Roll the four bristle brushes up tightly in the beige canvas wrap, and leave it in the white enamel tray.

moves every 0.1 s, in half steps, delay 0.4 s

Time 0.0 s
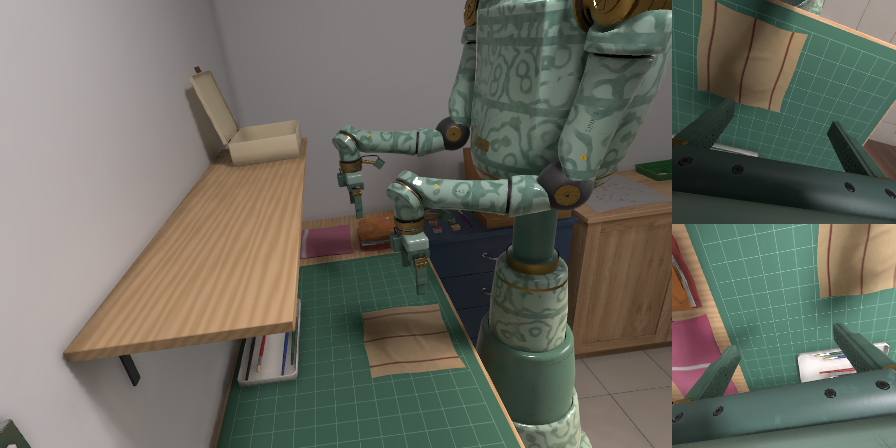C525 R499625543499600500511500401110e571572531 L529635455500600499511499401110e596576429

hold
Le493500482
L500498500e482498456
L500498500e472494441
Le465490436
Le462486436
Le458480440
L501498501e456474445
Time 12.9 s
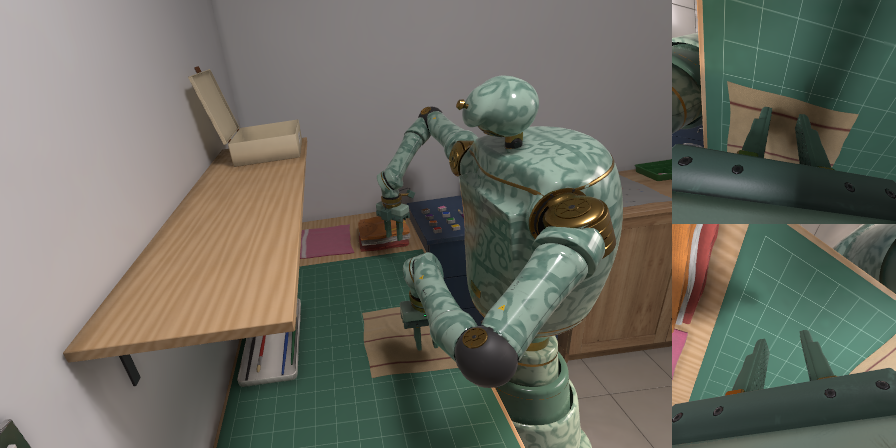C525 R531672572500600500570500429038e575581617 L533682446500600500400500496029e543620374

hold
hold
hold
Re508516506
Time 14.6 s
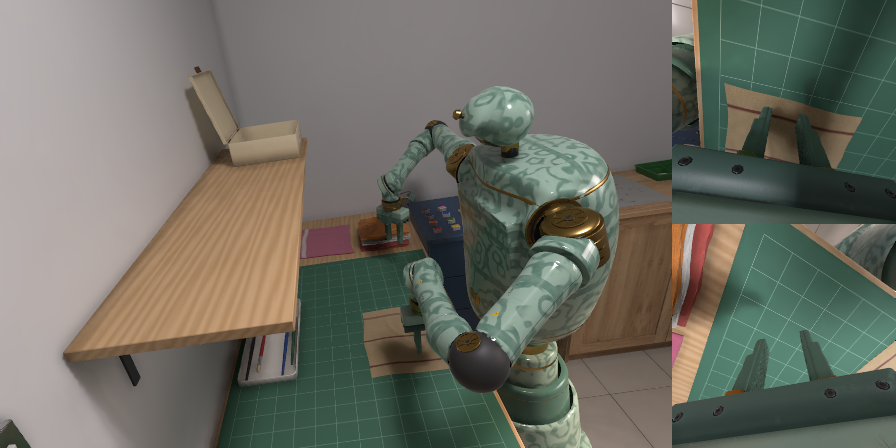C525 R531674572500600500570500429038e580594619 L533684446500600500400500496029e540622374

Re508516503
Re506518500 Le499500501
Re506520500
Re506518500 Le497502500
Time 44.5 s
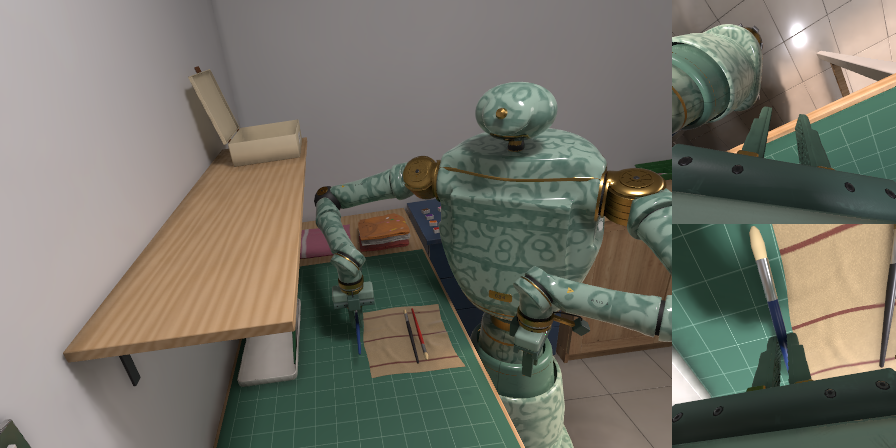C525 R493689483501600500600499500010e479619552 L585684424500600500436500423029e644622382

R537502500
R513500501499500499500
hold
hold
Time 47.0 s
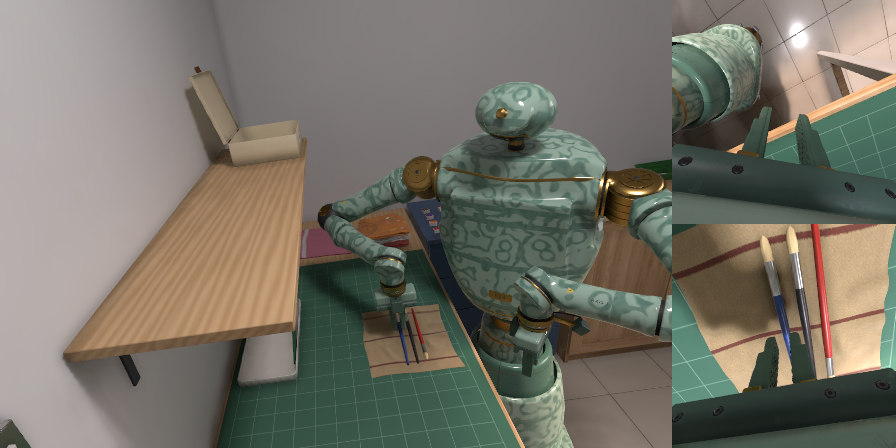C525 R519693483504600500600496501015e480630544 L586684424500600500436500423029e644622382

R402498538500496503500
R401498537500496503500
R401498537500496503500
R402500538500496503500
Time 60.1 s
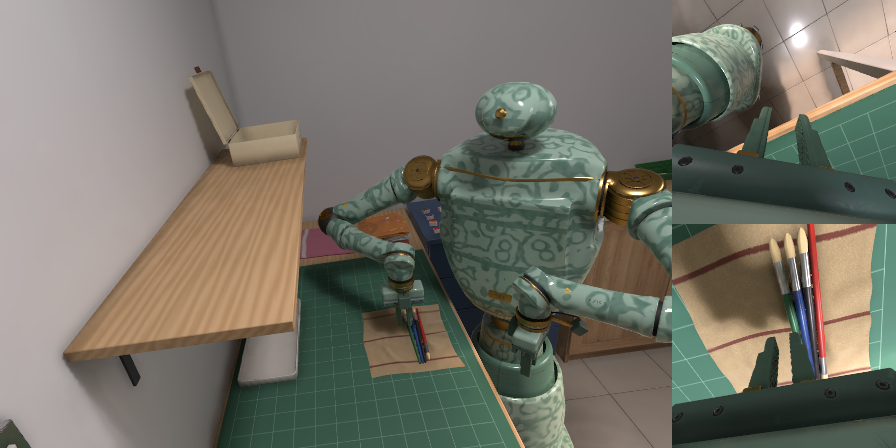C525 R524693484500600500600500499015e480632541 L584684424500600500435500424029e643622381

B496513436
B495514431
B495515427
B495516423
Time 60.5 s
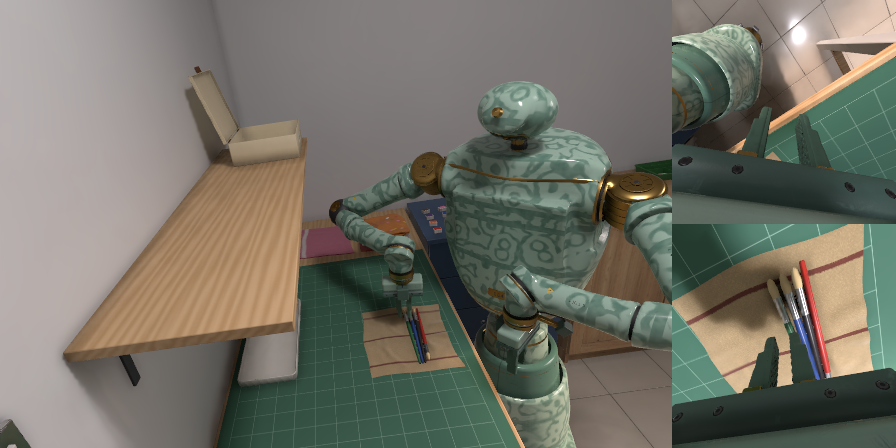C525 R526693494500600500599500486015e489632555 L578684427500600500426500433029e632622377

B494517422
B494517422
B495516423
B495515426
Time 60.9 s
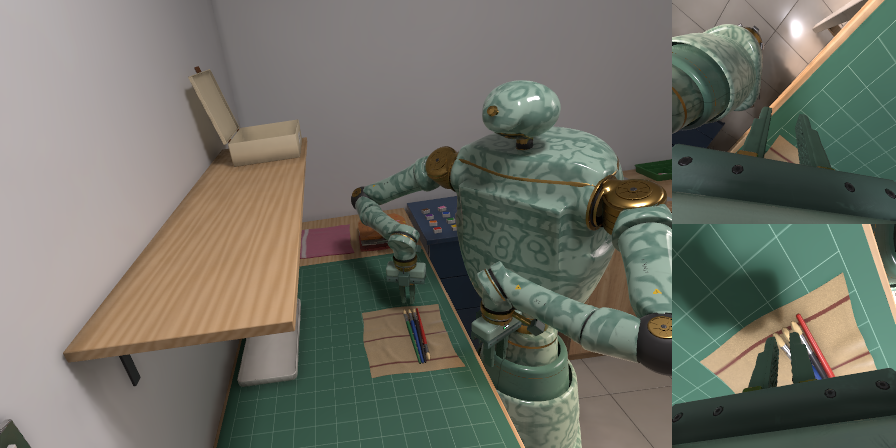C525 R532693510500600500594500465015e508632577 L568684434500600500413500451029e611622373

B495514431
B495513436
B496512442
B497510450
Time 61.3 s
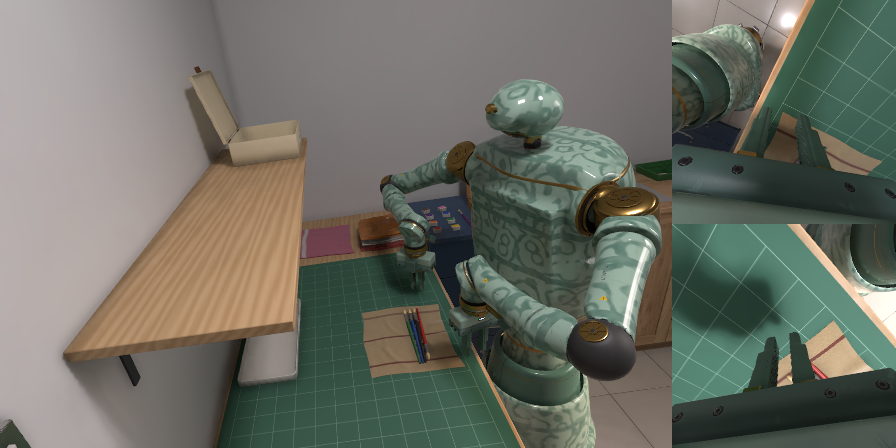C525 R542693526500600500583500444015e535632596 L559684443500600500404500473029e586622374

B497508460
B497507469
B498505479
B499502489
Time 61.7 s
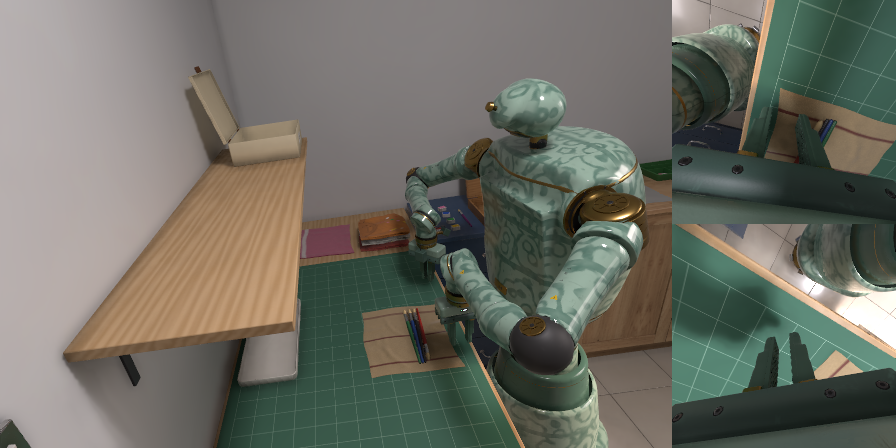C525 R553692537500600500570500429015e560632607 L554684452500600500400500492029e566622379

hold
hold
hold
R500498494500496500514
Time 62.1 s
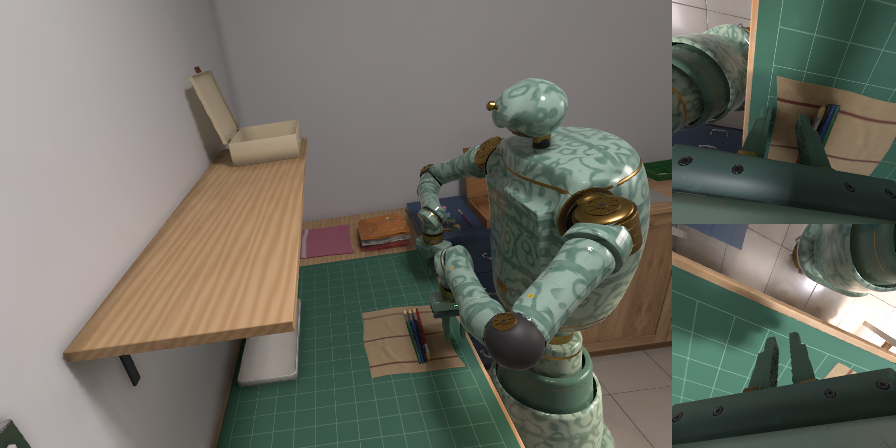C525 R558692540500600500564500423015e573632611 L552684456500600500400500500029e557622383

R496500473500480500500 L501504501
R493500450500464500500 L503512506
R492498435500456500500 L503516506
R492498432500452500500 L501516507
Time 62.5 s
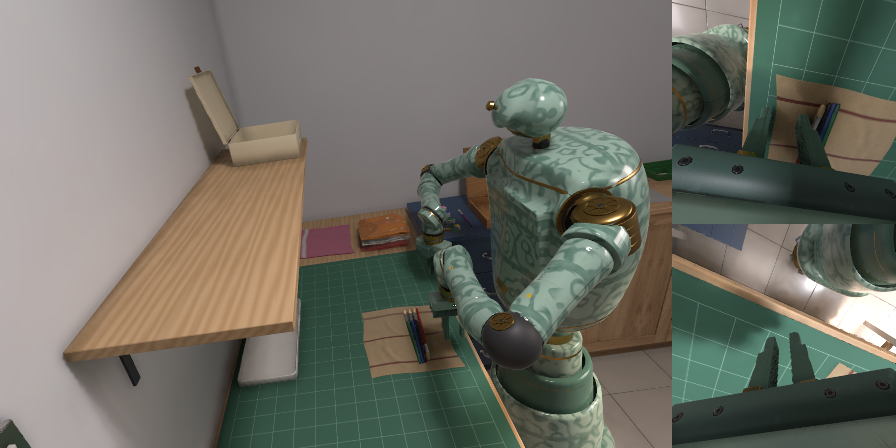C525 R558692541500600500564500423015e574632611 L552684456500600500400500500029e556622384

R492498432500452500500 L501516507
R492498432500452500500 L503516508
R490498434499452501500 L504514507
R490498434499452501500 L503512506501498501500
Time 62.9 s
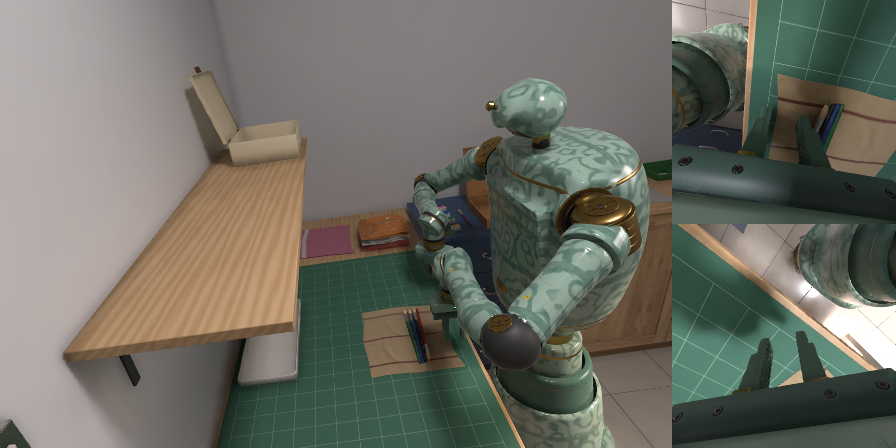C525 R556692529500600500583500444029e566637603 L552687457500600500400500500029e556624385

R492498438500456500500 L501510504
R493498448500464500500 L501508504500500500500
R497498469499480501500e493512470 L501504501
hold
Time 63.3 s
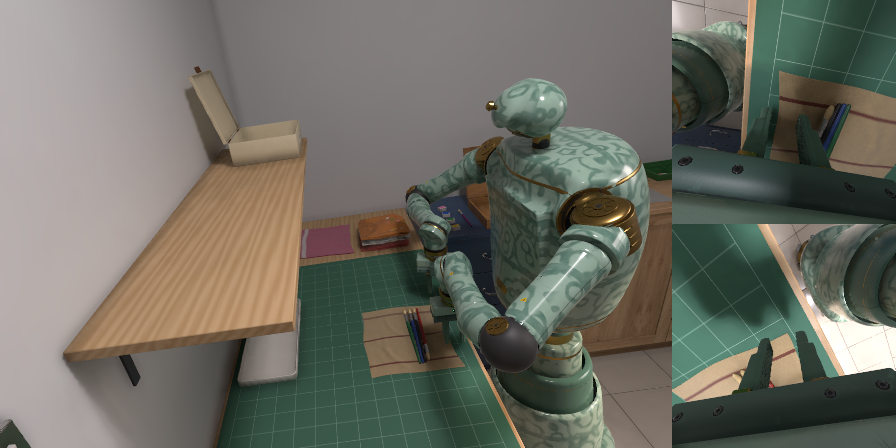C525 R554692515500600500598500478029e556642588 L553691459500600500400500500029e556627386

R501500501499498499500
hold
R500500500
hold
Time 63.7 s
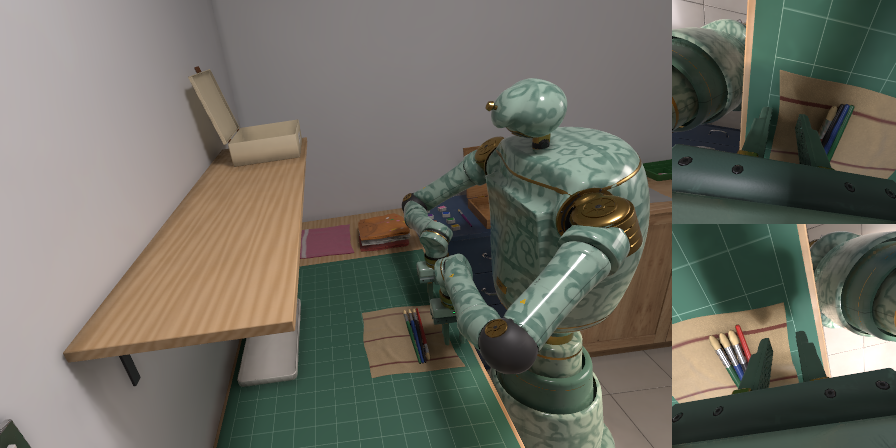C525 R553692505500600500600500500029e551644577 L553692459500600500400500500029e557628387

hold
hold
R501500501
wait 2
R503498500
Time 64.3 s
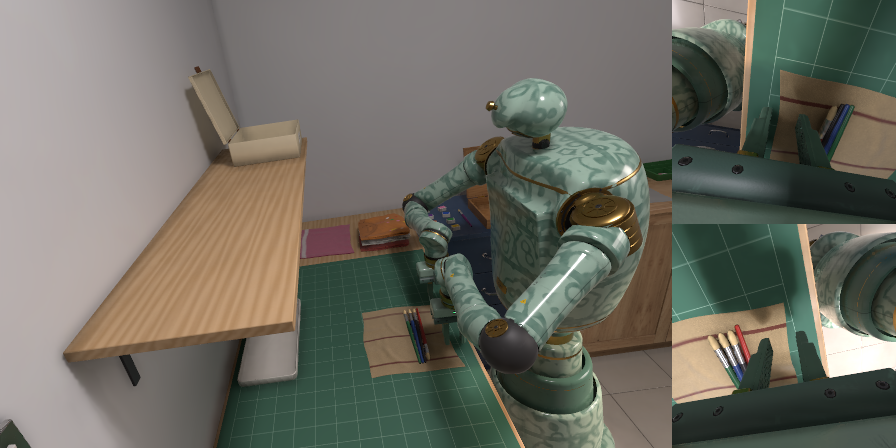C525 R553692506500600500600500501029e551645578 L553692459500600500400500500029e557628387

hold
R500510500 L501512501
R500528500 L504532501
R503536500 L506542503
R503532500 L504538501
R503528500 L503530500
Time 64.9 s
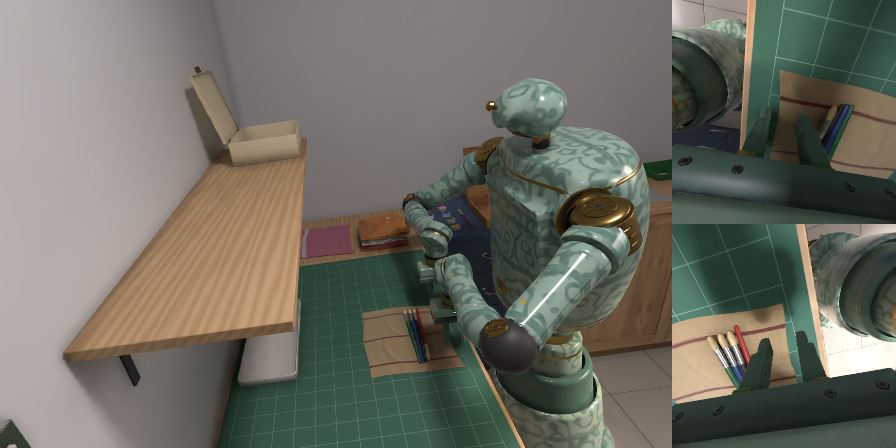C525 R553693506500600500600500501029e551645578 L553692459500600500400500500029e557628387

R500524500 L500528500
R500518500 L500520500
L501508499
hold
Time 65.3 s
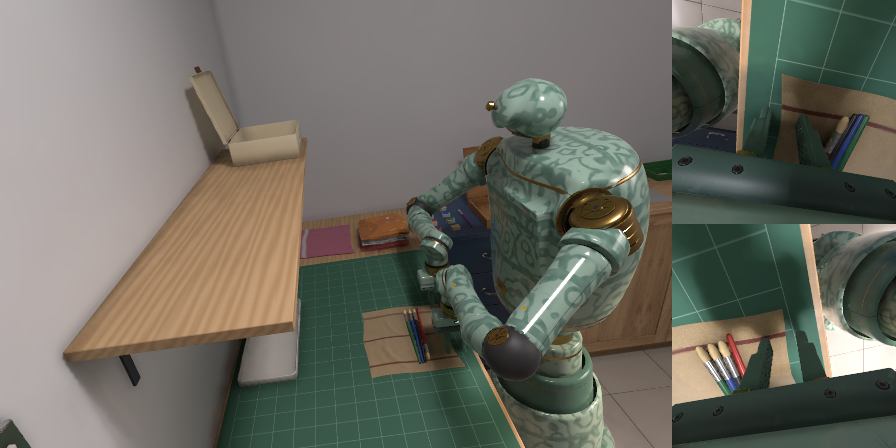C525 R553700506501600500600499501029e555649578 L554701460500600500400500500029e559633388

hold
R501502501500500500495 L501506499499500499495
hold
R503502500500502500495 L503506500500500497495
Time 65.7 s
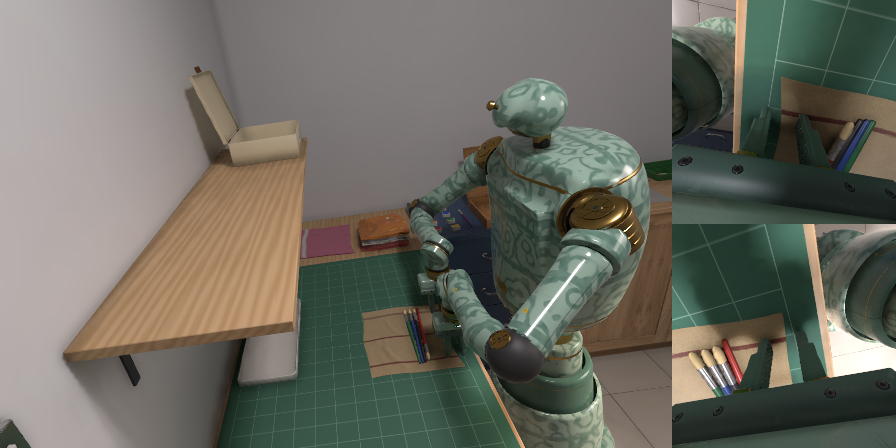C525 R553703506500600500600500501029e557650578 L554703460499600500400499500029e560635388

hold
R503502500501500499495 L504506499501500499495
hold
R501502501500500500496 L506506500500500497495
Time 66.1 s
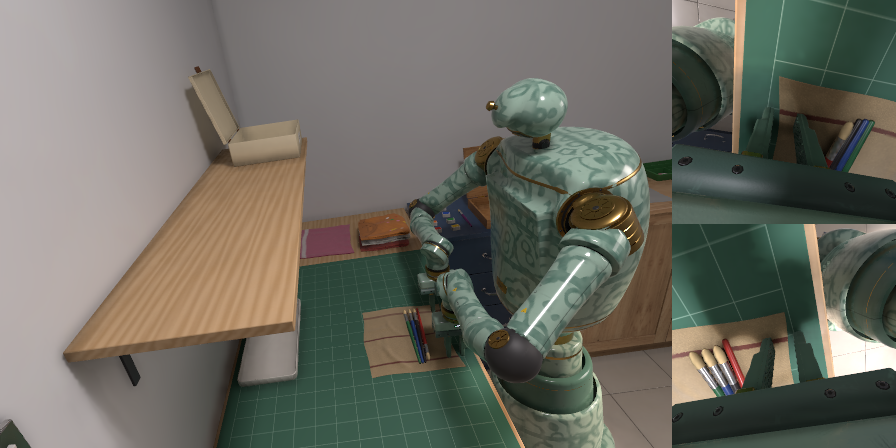C525 R553703506500600500600500501019e557651578 L553703460499600500400499500020e559635388

hold
R503502500500500500497 L506508500500500497497
hold
R503502500500498497497 L506508500500498497497
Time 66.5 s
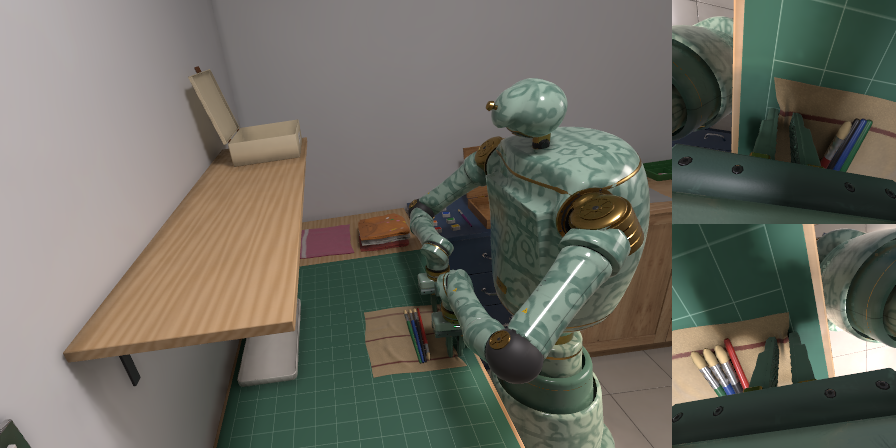C525 R553703506499600500600501500010e556650578 L553703460499600500400499500010e560635388

hold
R501502501
hold
hold
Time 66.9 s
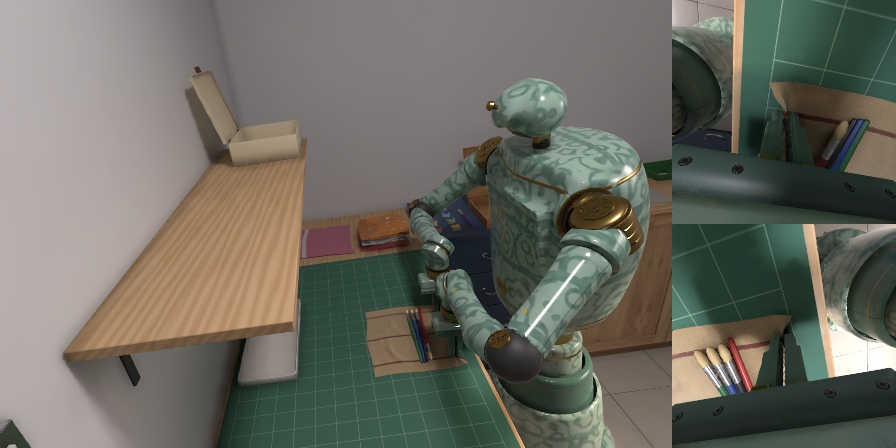C525 R553703506499600500600501500002e557651578 L553703460499600500400499500002e560635388

R501502501500502500505 L504508499501500499505
hold
hold
L504508499499500499500
hold
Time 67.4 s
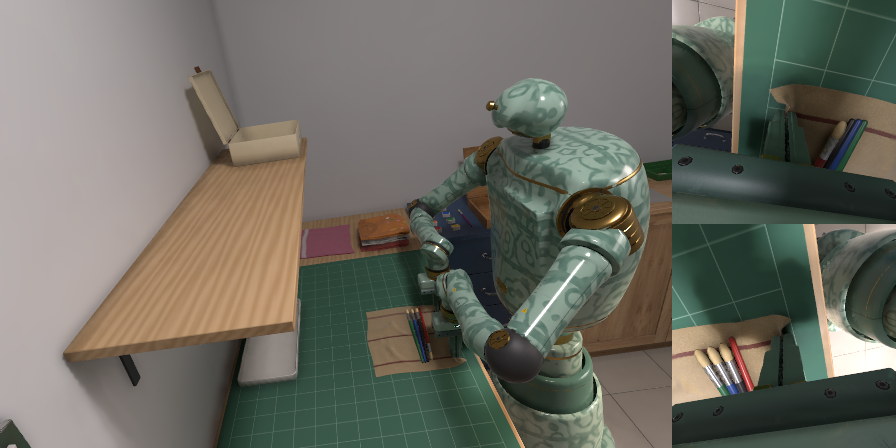C525 R553703506500600500600500501002e556650578 L553703460499600500400499499002e560635388

hold
R492480500 L493482499
R480458500500500497500 L480458500500500497500
R466452500500500492500 L462448501500500492500
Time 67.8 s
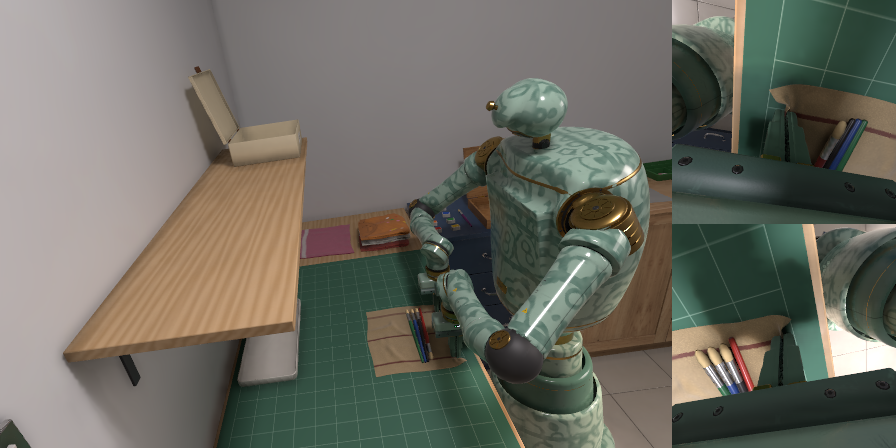C525 R553703506500600500600500500002e557651578 L553703460499600500400499500002e560635388

R456460498501500484500 L450452501500500483500
R448472498501498479500e477476489 L441466500500500477500
R443484500499500476500 L435482500501500476500
R446498500499500476500 L439498501503500475500
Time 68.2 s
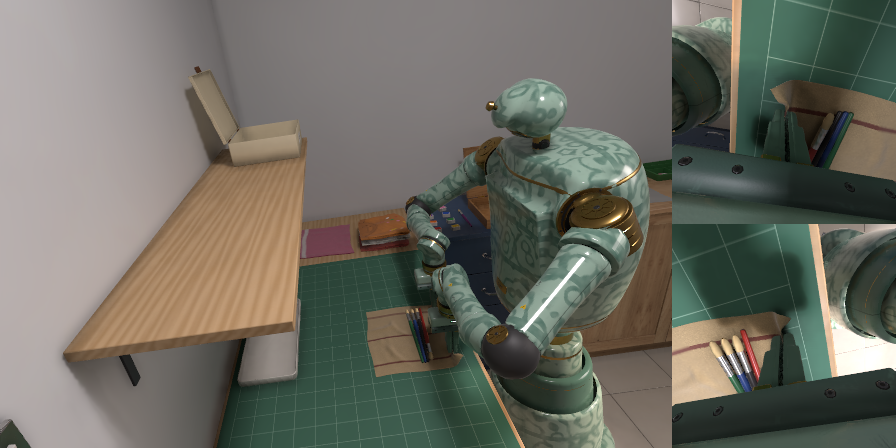C525 R550697506501600500600499500002e554648578 L550698460501600500400501500002e558632388

R452512500500500477500 L446512500501500476500
R463522500500500480500 L458524500501500482500
R475524500500500486500 L470530499500500486500
R484526501501500490500 L480530500500500492500
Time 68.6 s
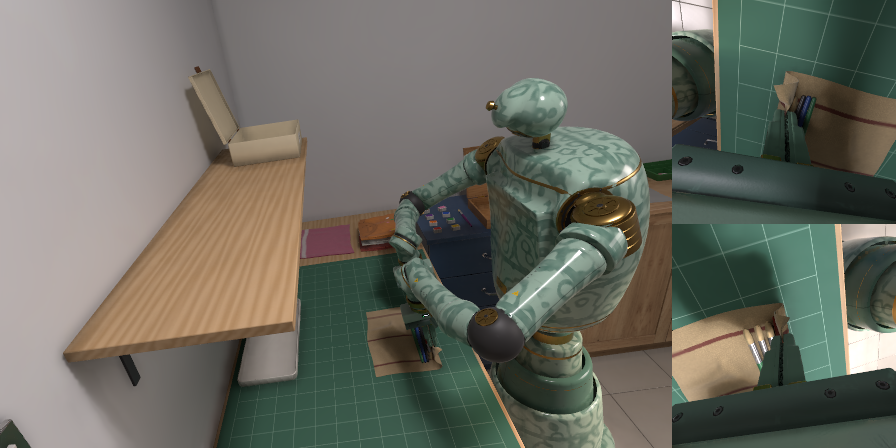C525 R538692506518598500598482500002e549642576 L537692460518598500402518500002e553625391

R489524500500500494500 L486526500500500494500
R494514500500500497500 L493516499
R500504500
hold
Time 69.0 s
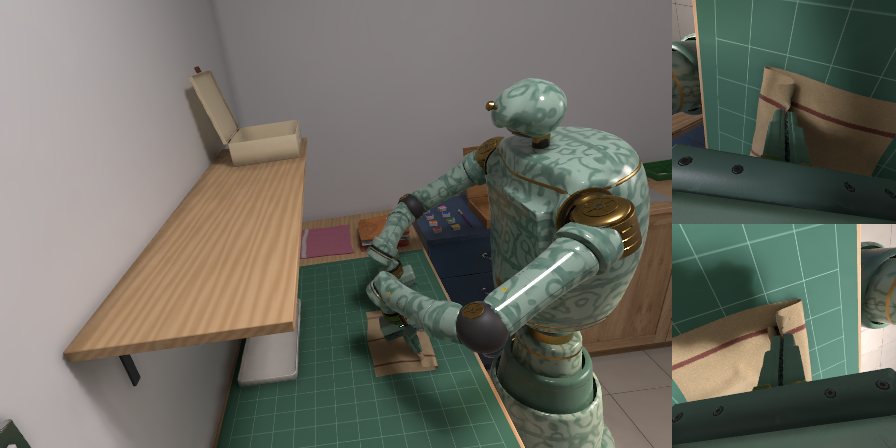C525 R531697505532595500595468501002e546642570 L529697460533594500406533500002e550628399

hold
R500500500500500500512 L500500500500500500512
hold
hold
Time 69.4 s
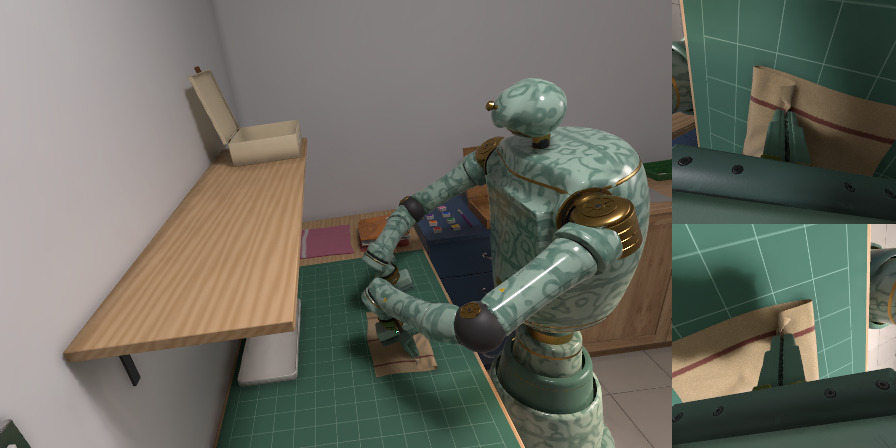C525 R530699505534594500594466501002e546643568 L527700460534594500406534500002e549630402

hold
R500496500 L500496500
R489476500 L492476500
R475456500500500503500 L477458500500500503500
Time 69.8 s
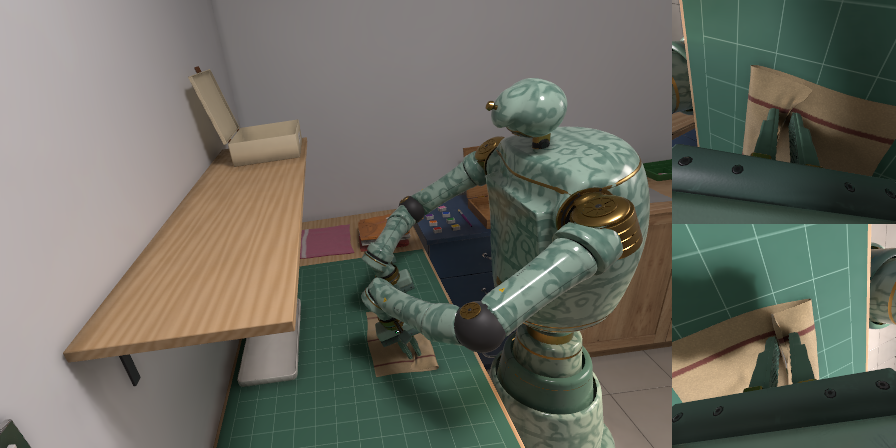C525 R529699505534594500594466501014e547643568 L527700460534594500406534500014e549630402

R446462500500500514500 L453462501500500514500
R422478501500500528500e493492490 L431476498499500527500
R411490498500500534500 L419490498500500534500
R411498498498500535500 L417496498500500537500
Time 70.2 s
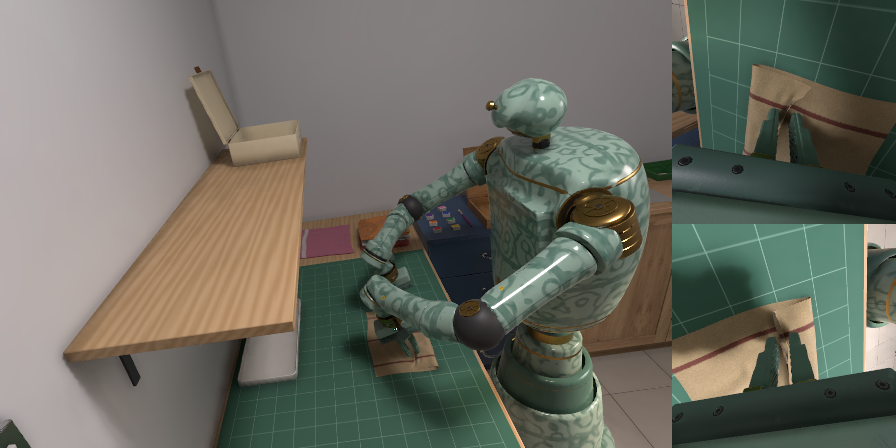C525 R528696505534594500594466501014e546642568 L525697459534594500406534500014e549628402

R424500500500500531500 L429500500500500531500
R445500501500500523500 L446500500499500524500
R469498500500500514500 L472498500500498514500
L492498500
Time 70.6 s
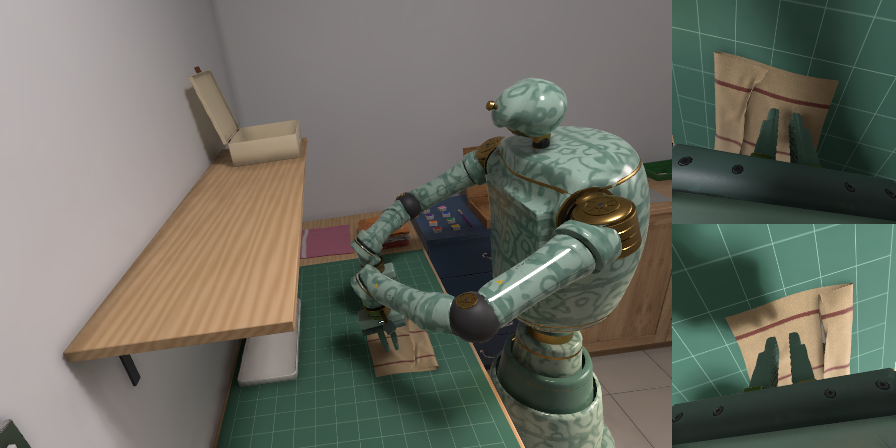C525 R511692505514599500599486501014e543638566 L510693459515599500401515500014e547625403

L500500500500500503500
hold
hold
R496522501500500500515 L499520499500500500515
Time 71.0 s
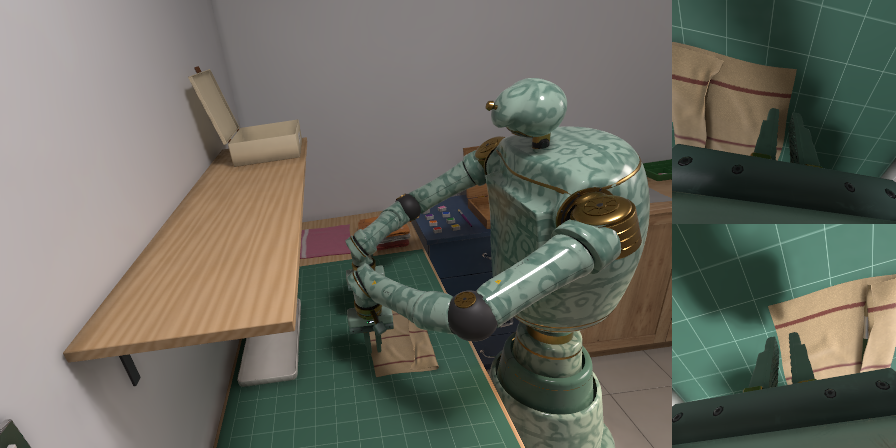C525 R500691506501600500600499501014e543639564 L500692459501600500400501499014e547625405

R492542500 L497540500
R490542499 L497540500
R494532500 L499530499
R500528500 L500526500
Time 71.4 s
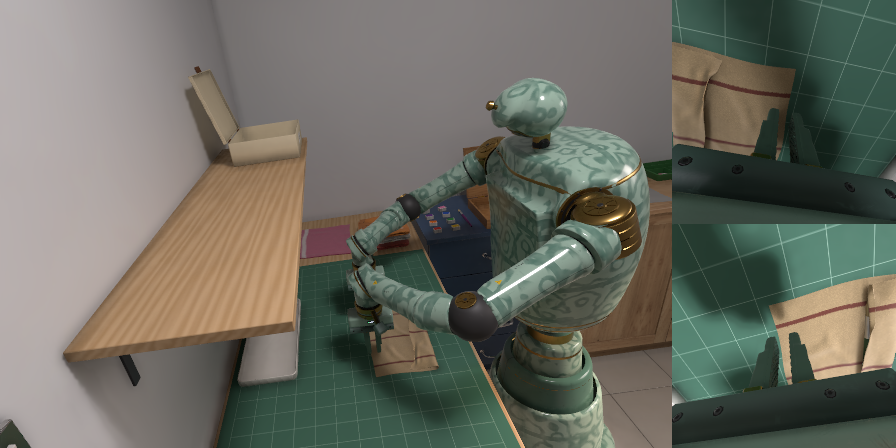C525 R500692505500600500600500501014e543639564 L500693459500600500400500500015e547625405

R500524500 L501524501
R500514500
L501504501
hold
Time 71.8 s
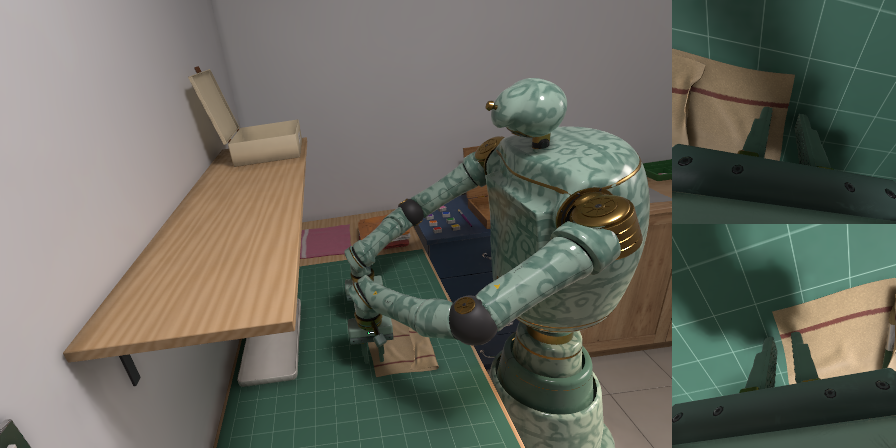C525 R498701505501600500600499501029e544642561 L500701459500600500400500500029e548630407

hold
L500502500
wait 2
R501506501500500500495 L500502500500500500495
hold
R501506501500502503495 L500502500500500500495
hold
R499506501500500500495 L500502500500500500495
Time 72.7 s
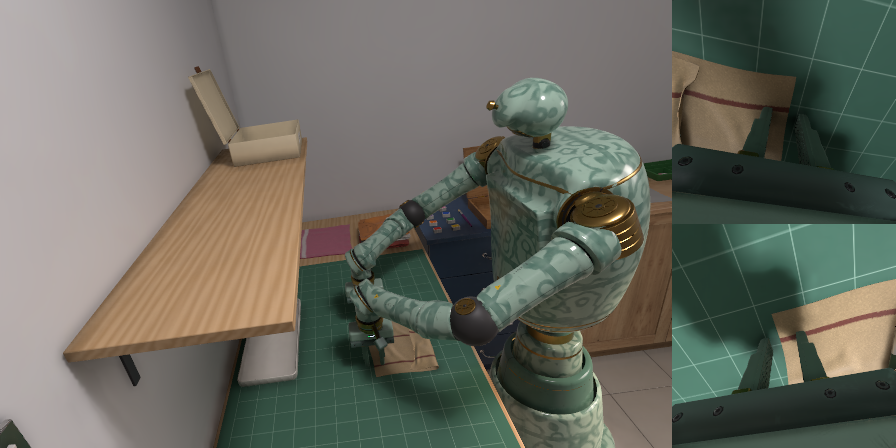C525 R498703505500600500600500501029e545643560 L500704459500600500400500500029e548631408

hold
R499506501500500500495 L500502500500500500496
hold
R500506503501500501497 L499502499500500500497
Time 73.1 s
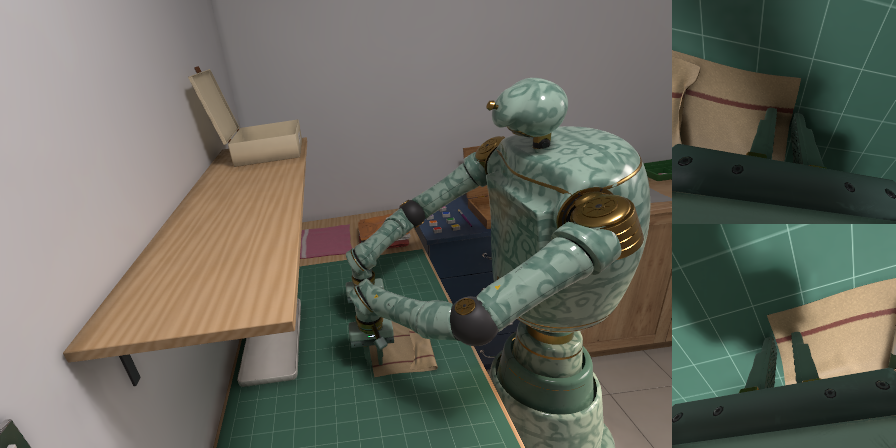C525 R498702505500600500600500500020e545644561 L500704459500600500400500500019e548631408

hold
R500506503500500500497 L500502500501500501497
hold
L500502500500500500500
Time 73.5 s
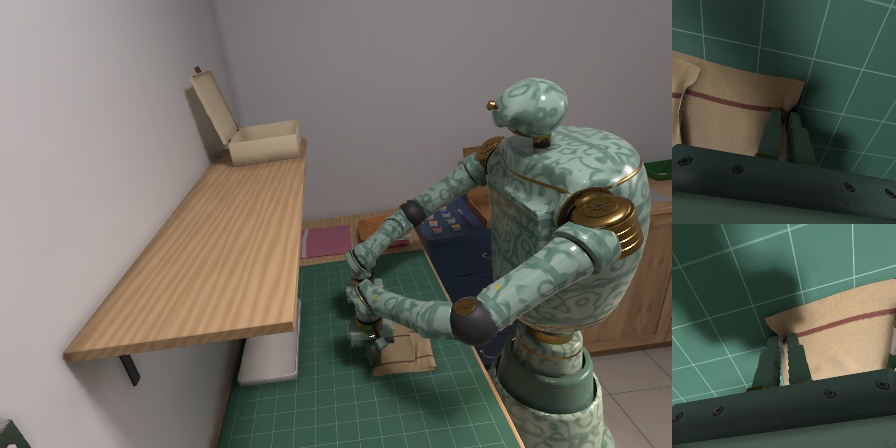C525 R498702505500600500600500501010e545643560 L500704459500600500400500500010e548631408

hold
hold
R500506503500500500505 L500502500500500500505
hold
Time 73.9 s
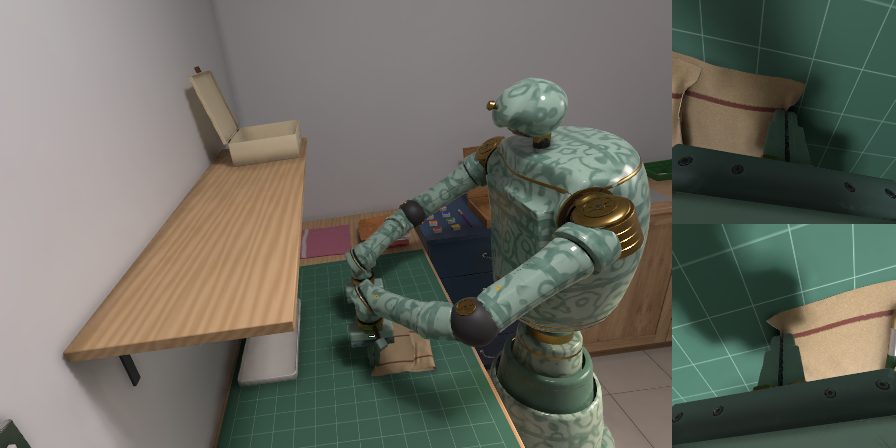C525 R498702505500600500600500501002e545643561 L500704459500600500400500500001e548631408

hold
hold
hold
R518480501 L517478500
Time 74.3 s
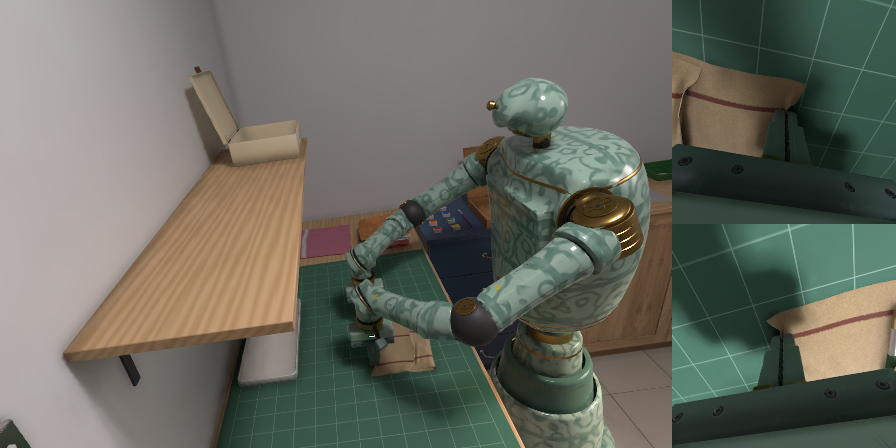C525 R498702505500600500600500501002e545643561 L500704459500600500400500500002e548631408

R540450503 L538452502
R557432500 L557436500
R568432500 L568436500
R582442500 L579450500
R592458502 L588462500
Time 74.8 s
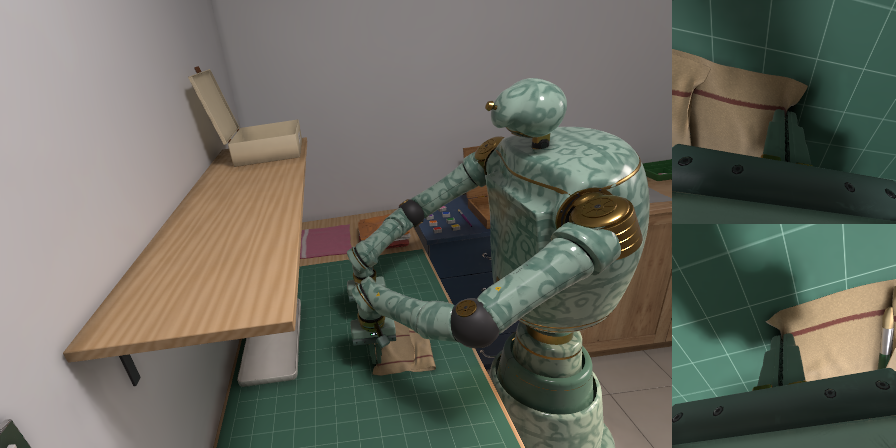C525 R501700505500600499600500501002e545643562 L502700459499600500400499500002e549631406

R598474502501500499500e506492528 L592478502
R598490502e510504521 L592494502499500499500
R591512500501500501500 L585512500499500501500
R582530500500500503500 L578528499499500501500
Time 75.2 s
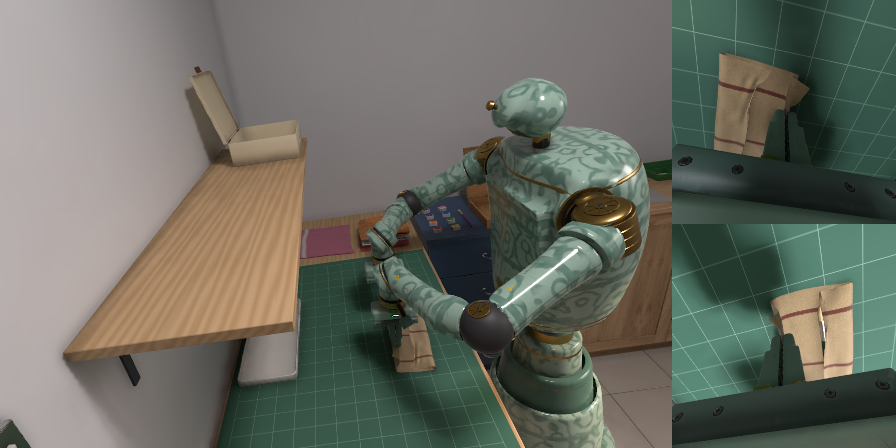C525 R517686505499600499600501501002e545639571 L517689460499600501400499500002e550624396

R578540502500500503500 L574536500500500503500
R572544502501500504500 L568540500499500504500
R559540500501500504500 L557538500499500504500
R548536500500500503500 L542534500500500503500
